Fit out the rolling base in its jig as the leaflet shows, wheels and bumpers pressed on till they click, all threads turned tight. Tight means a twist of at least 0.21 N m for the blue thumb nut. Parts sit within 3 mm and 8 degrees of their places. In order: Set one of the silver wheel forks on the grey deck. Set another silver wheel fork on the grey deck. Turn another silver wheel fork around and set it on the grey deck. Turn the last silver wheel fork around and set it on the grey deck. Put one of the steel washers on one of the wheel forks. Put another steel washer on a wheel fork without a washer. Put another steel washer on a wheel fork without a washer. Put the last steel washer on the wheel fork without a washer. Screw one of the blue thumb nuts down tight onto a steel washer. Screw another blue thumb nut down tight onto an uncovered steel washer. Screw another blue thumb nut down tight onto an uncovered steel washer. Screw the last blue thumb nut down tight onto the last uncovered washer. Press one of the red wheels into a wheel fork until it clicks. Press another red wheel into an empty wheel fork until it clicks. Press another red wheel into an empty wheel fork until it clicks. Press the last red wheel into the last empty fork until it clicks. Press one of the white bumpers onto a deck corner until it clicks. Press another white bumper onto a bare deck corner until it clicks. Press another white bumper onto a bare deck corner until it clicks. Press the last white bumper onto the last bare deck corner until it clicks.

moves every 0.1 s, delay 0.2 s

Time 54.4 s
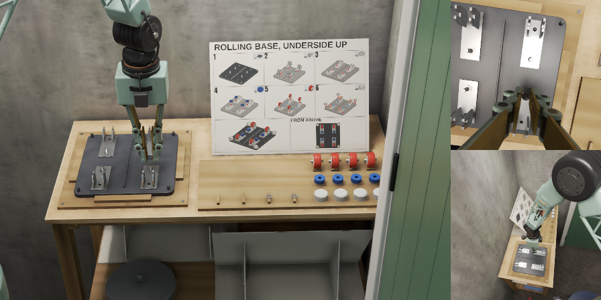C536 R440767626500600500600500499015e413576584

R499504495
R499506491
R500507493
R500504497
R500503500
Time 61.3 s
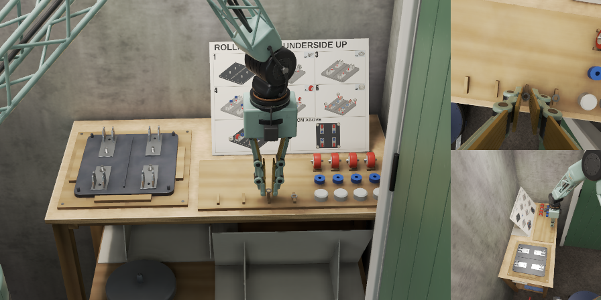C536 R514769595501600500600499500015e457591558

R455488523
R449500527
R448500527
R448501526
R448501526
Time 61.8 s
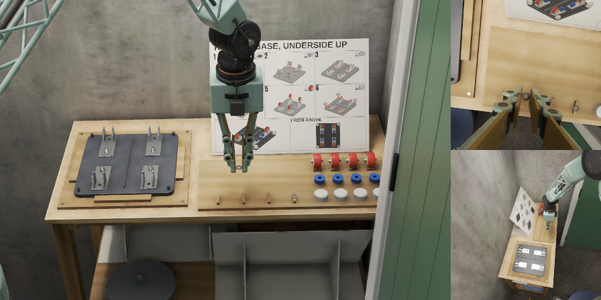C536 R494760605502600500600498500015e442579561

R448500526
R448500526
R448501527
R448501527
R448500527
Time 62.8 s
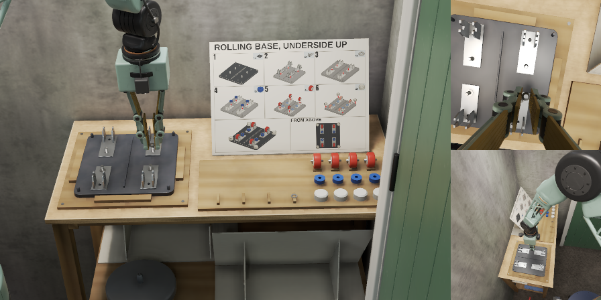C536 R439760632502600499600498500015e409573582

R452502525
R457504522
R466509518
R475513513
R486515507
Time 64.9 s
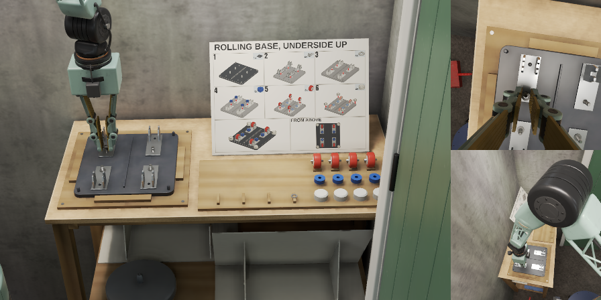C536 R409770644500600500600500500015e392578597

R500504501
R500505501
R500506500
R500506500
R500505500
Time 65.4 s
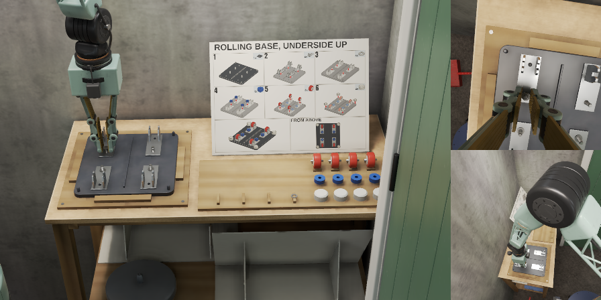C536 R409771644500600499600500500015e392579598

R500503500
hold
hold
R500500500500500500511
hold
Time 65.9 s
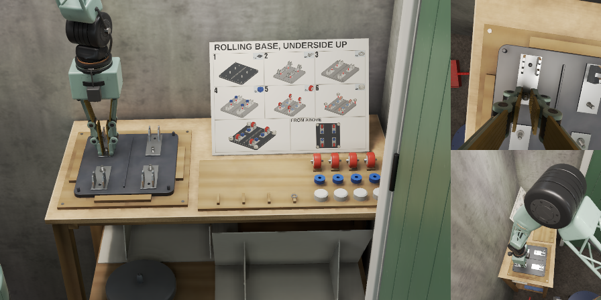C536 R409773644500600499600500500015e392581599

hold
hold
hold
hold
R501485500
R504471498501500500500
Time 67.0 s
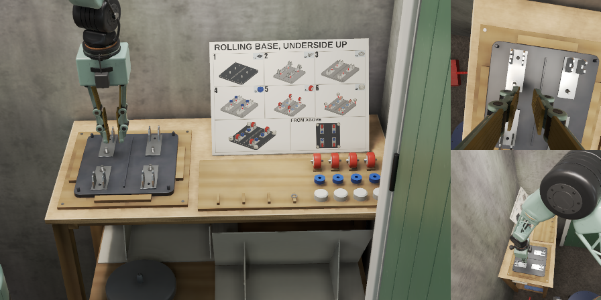C536 R419760640500600501600500500026e394572590

R555501476
R554500476
R555501477
R554500477
R554500477
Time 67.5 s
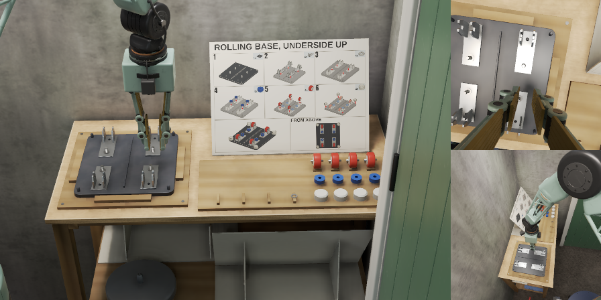C536 R444760630498600501600502500026e412573580

R554501477
R554501477
R555501477
R554500477
R554500477
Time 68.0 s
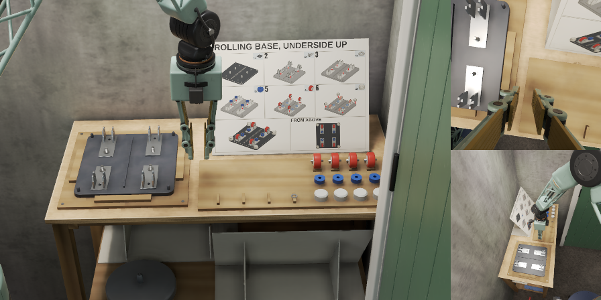C536 R472760619498600501600502500026e429576571

R554501477
R554501477
R554501477
R553500477
R552501478
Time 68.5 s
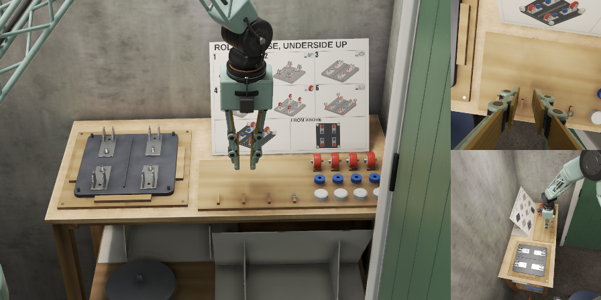C536 R503760606498600500600502500026e445582562

R548504479
R541508482
R528518488
R515524495
R505525499
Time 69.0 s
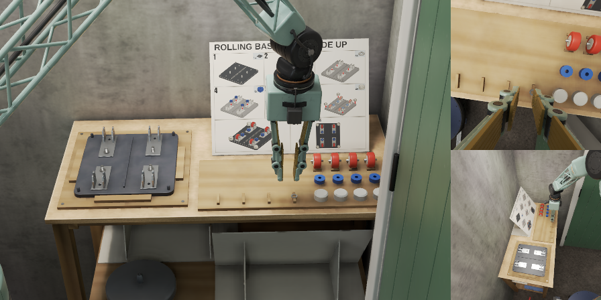C536 R526761596498600500600502500026e459590554

R501519499
R499511500
hold
hold
hold
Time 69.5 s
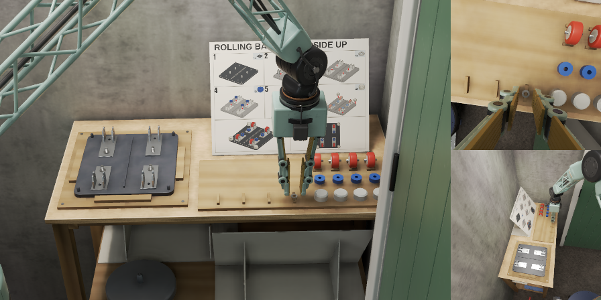C536 R530771595499600500600501500026e464597555

R500506500
R500512499
R500513500
R500509500
R500504500
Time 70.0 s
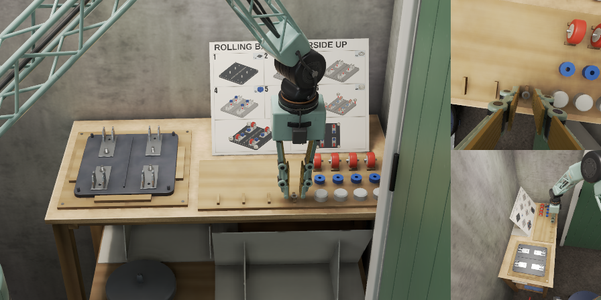C536 R530774595500600500600500500026e465599556

hold
hold
R500499500500500500486
R500500500
hold
hold
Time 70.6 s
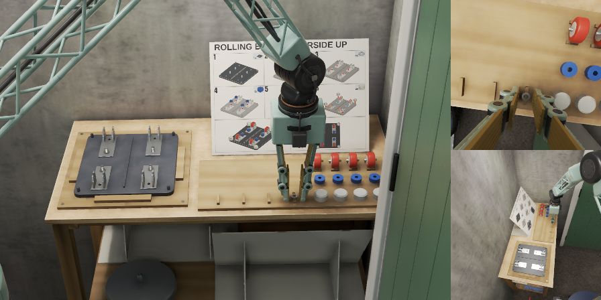C536 R530776595500600500600500500026e466600557

hold
hold
R500489500
R498476501
R492462504
R485460510
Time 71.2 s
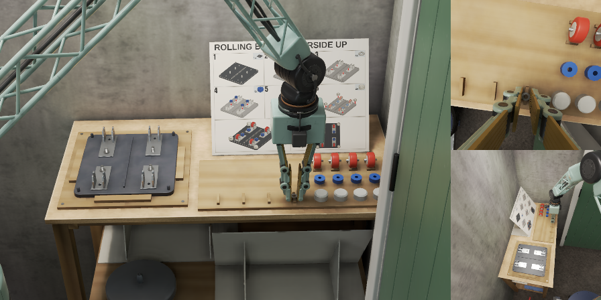C536 R530776595500600500600500500015e465599556

R470471518
R457488525
R451500529
R450501530
R450500530
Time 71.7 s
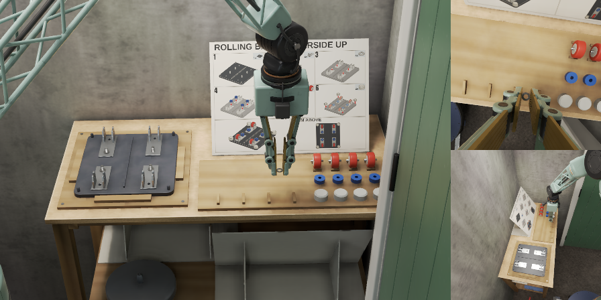C536 R518760601501600500600499500015e453586557

R450500530
R451500529
R451500529
R450500529
R450500530
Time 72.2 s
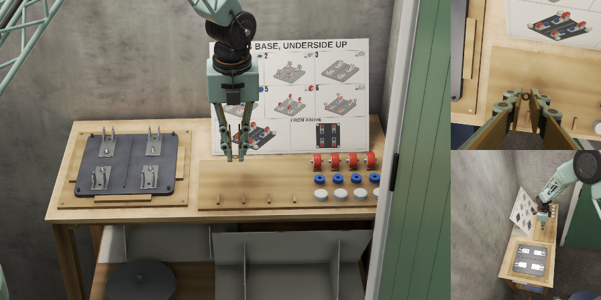C536 R495760615501600500600499500015e438581569

R450501530
R451500529
R452500529
R452500529
R456502527
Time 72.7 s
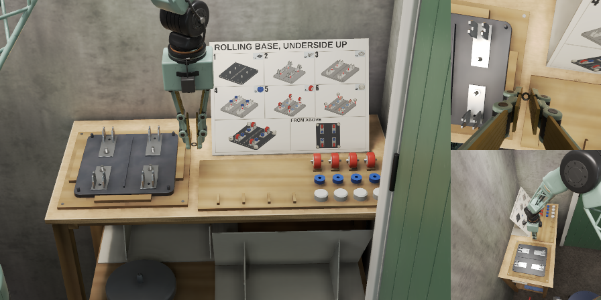C536 R469760630501600499600499500015e423578579

R460504524
R468508519
R476512514
R487516508
R495516503
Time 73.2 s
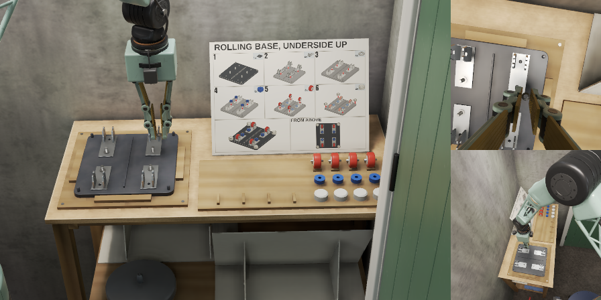C536 R444761644501600499600499500015e410578588

R500510500
hold
hold
hold
R499503496
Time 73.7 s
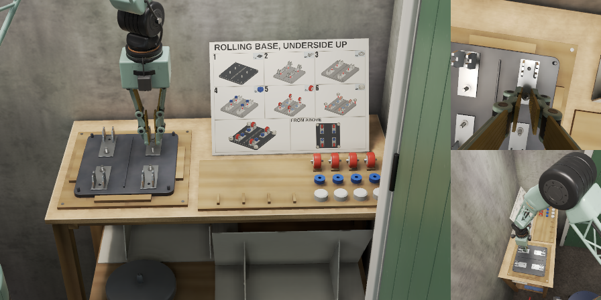C536 R441767646500600500600500500015e410582592

R499506492
R500507493
R501505497
hold
R500501500
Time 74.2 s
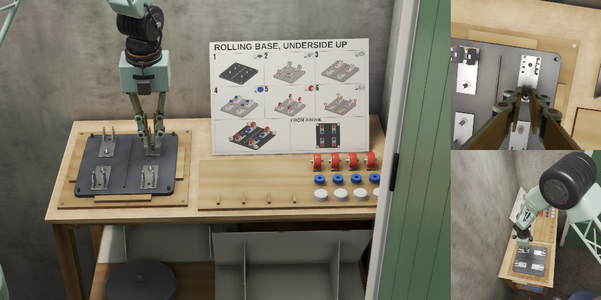C536 R440769644500600500600500500015e411582592

hold
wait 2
R500501500
R500502500
R500503500
R500505500
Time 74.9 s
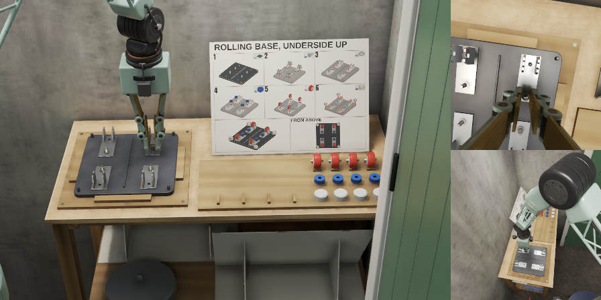C536 R440770643500600500600500500015e411583592

R500506500
R500507500
R500505500
R500503500
hold
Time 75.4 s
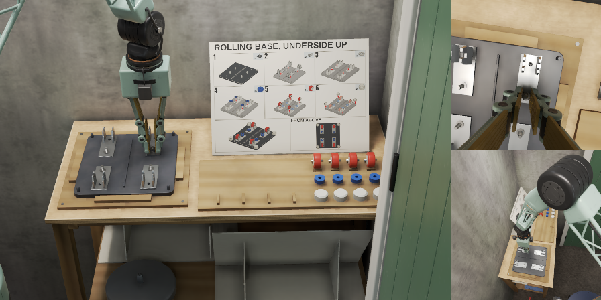C536 R440772643500600500600500500015e412585594

hold
R500500500500500501511
hold
hold
hold
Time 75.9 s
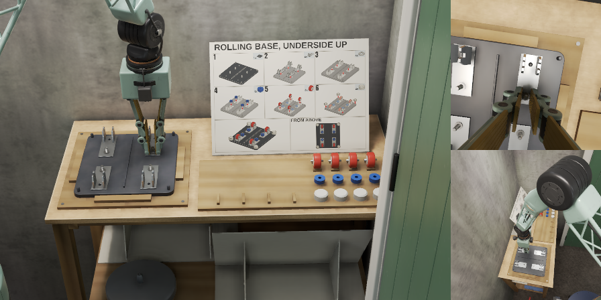C536 R440773643500600500600500500015e412585594

hold
hold
hold
hold
R501487500500499499500
R504473499500497499500
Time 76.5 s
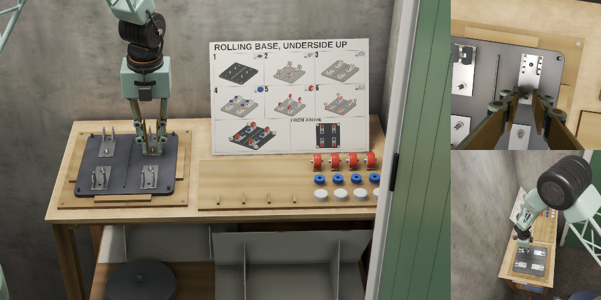C536 R440773643499600500600501500026e412585594

R515466495500492499500
R530473490500488500511
R543485486499485501500
R550494484499484501500
R552501483499485500500
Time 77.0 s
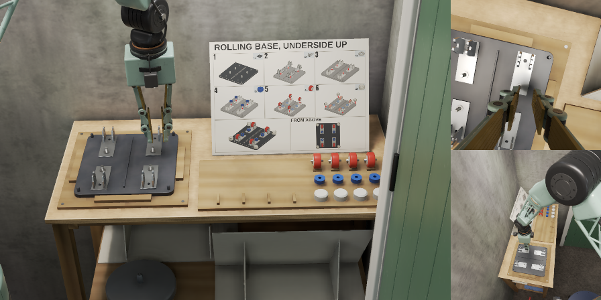C536 R447761642501600501599499510026e412578586

R553501482500485499500
R552501482500485499500
R553501483500485499500
R553500483500485498500
R552500483500485498500
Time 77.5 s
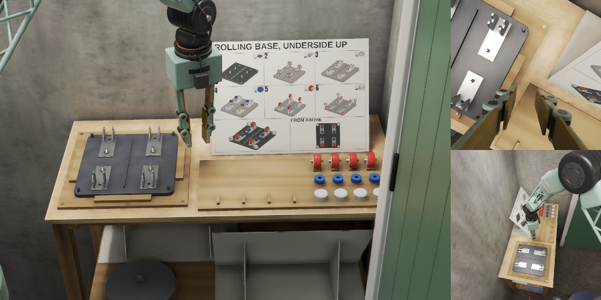C536 R473760633499600500593501538037e428581579

R552501482500485498500
R553501483500485498500
R552500483500485498500
R553501483500484498500
R553501482500485498500
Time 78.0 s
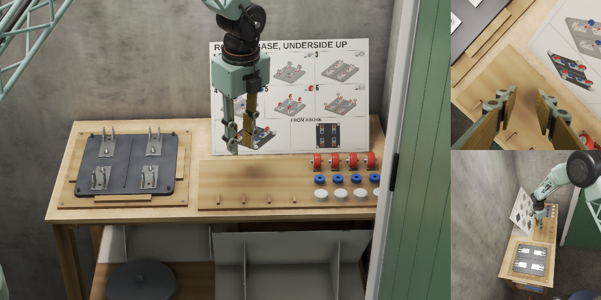C536 R501760625499600501579501562037e443588571

R552500482500485498500
R551501483500485498500
R550501484500485498500
R546505485500487498500
R540508487500488498500
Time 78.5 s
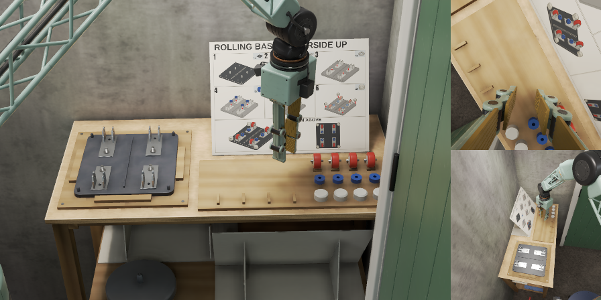C536 R528760616498600500558501581037e458597565

R529515491500490498500
R519520494500492498500
R509520497
R503516500500499498500
R500509501
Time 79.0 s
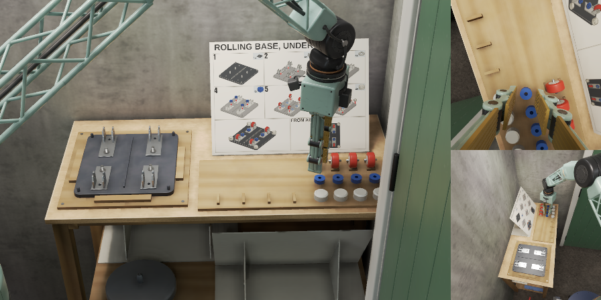C536 R546765610498600500540501592037e469608561

hold
hold
hold
R499508500500497499500
R499515500500495500500
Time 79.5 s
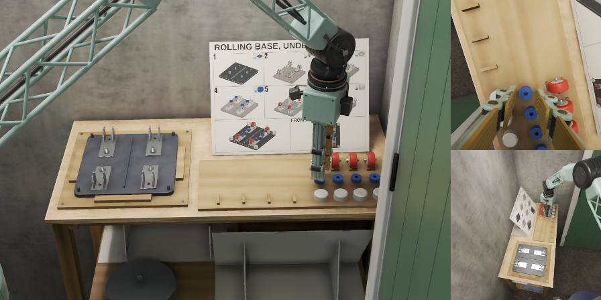C536 R547770610500600500539500592037e470610562

R499518500500496500500
R500514500
R499507500
hold
hold
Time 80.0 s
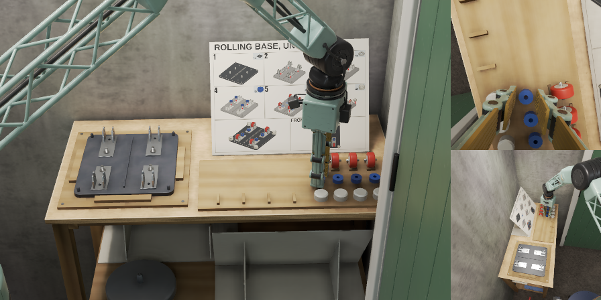C536 R547776610500600500534500594037e471614563

R500499500500500500478
hold
hold
hold
hold
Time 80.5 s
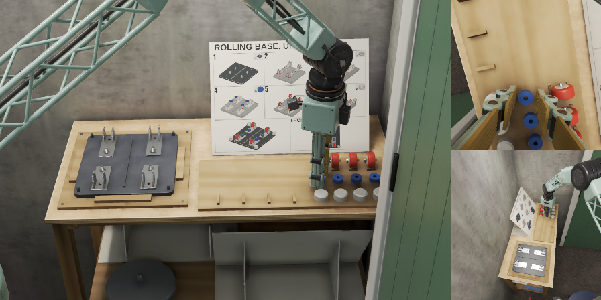C536 R547776610500600500534500594037e471614563

hold
hold
hold
R500489500
R499477500
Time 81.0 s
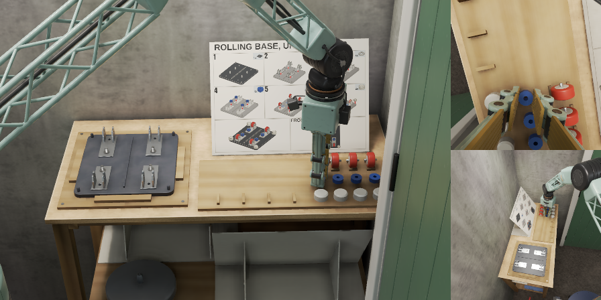C536 R547776610500600500534500594024e471614563

R496461500
R491457501
R477462503499501501500
R462475505
R451490506499501501500
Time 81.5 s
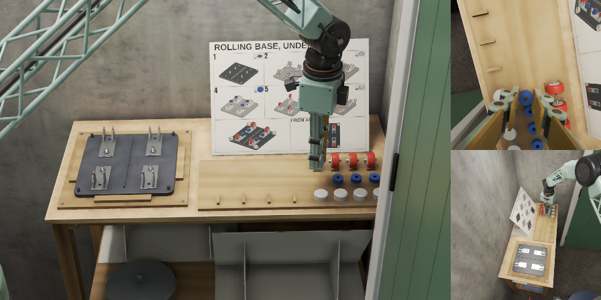C536 R544760610501600501535499594024e466604561

R446496507
R444500507
R444500507
R444500507499501502500
R444500507
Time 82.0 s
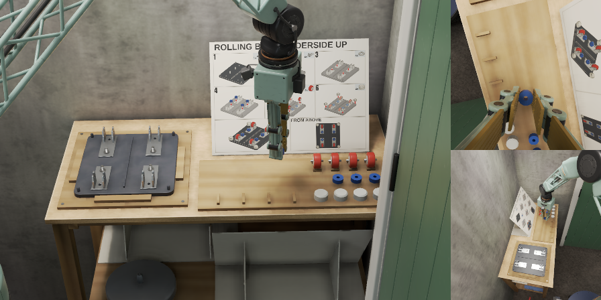C536 R521756613502600501536499593024e451589563

R445500507500501502500
R444501506
R444500507
R444500507
R445500507499501503500
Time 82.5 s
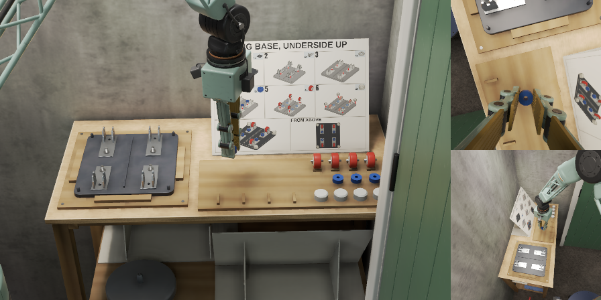C536 R489756616502600501537499593024e436578567

R445500507
R445501508500501502500
R444500507
R444500507500501502500
R444500507
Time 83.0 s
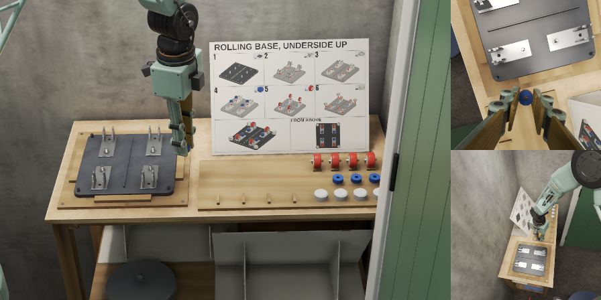C536 R460756620502600500539499592024e421571571

R444500507
R445501507500501502500
R445500507
R446500507
R450502507
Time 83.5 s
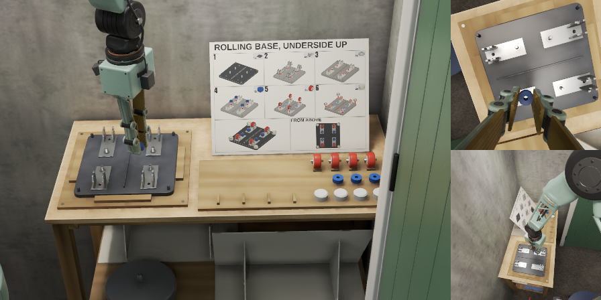C536 R431756622502600500540499592024e404566576

R456504506
R464508505500501502500
R473511504
R486515503
R495515501
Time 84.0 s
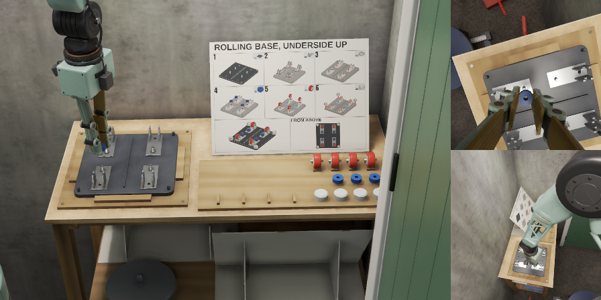C536 R408758625502600500541499591024e390565582

R500510500
hold
R500500500
hold
R501501500
